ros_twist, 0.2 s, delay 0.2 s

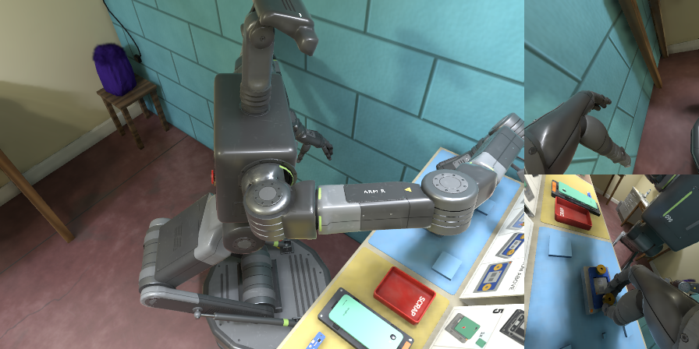R 511 -96 849, 1 0 -100, -100 -7 -1, 16, tips 15 30 124, 24 61 125, 6 62 125, -10 43 56, -22 42 50. L 238 325 611, 0 0 -100, -100 0 0, 96, tips 15 12 123, 21 -106 124, 4 -106 125, -13 -107 122, -28 -104 102. Base. Camera 51 -672 1688, -1 66 -75, 99 -8 -9

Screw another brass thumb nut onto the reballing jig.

right_twist: {linear: {x: 0.000, y: 0.000, z: 0.000}, angular: {x: 0.02, y: -0.01, z: -2.09}}
right_gripper: {position: 0.001}
right_thumb: {thumb_x: 0.000, thumb_y: 0.000, thumb_z: 0.000}
right_index: {index_x: 0.000, index_y: 0.000, index_z: 0.000}
right_middle: {middle_x: 0.000, middle_y: 0.000, middle_z: 0.000}
right_ring: {ring_x: 0.000, ring_y: 0.000, ring_z: 0.000}
right_little: {little_x: 0.000, little_y: 0.000, little_z: 0.000}
left_twist: {linear: {x: 0.000, y: 0.000, z: 0.000}, angular: {x: 0.00, y: 0.00, z: 0.00}}
left_gripper: {position: 0.096}
left_thumb: {thumb_x: 0.000, thumb_y: 0.000, thumb_z: 0.000}
left_index: {index_x: 0.000, index_y: 0.000, index_z: 0.000}
left_middle: {middle_x: 0.000, middle_y: 0.000, middle_z: 0.000}
left_ring: {ring_x: 0.000, ring_y: 0.000, ring_z: 0.000}
left_little: {little_x: 0.000, little_y: 0.000, little_z: 0.000}
cmd_vel: {linear: {x: 0.000, y: 0.000}, angular: {z: 0.00}}
